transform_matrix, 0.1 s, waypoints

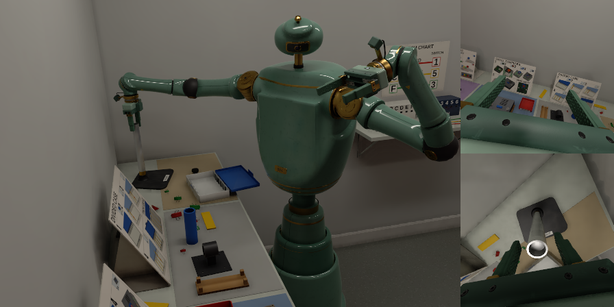R 339 -731 1081, -1 1 -100, -82 -57 0, 60. L 394 387 1403, 88 -37 -29, -41 -91 -5, 110. Base. Camera 1279 972 1658, -62 -69 -36, -73 68 -5
right matrix: 0.565 -0.825 -0.010 0.339 -0.825 -0.565 0.007 -0.731 -0.011 0.005 -1.000 1.081; gripper: 0.060
left matrix: 0.246 -0.406 0.880 0.394 -0.166 -0.912 -0.374 0.387 0.955 -0.054 -0.291 1.403; gripper: 0.110
base: 0.000 0.000 0.000

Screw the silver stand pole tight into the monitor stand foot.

right matrix: 0.563 -0.826 -0.010 0.339 -0.826 -0.563 0.003 -0.730 -0.008 0.007 -1.000 1.077
left matrix: 0.245 -0.404 0.882 0.394 -0.168 -0.913 -0.371 0.387 0.955 -0.057 -0.291 1.403
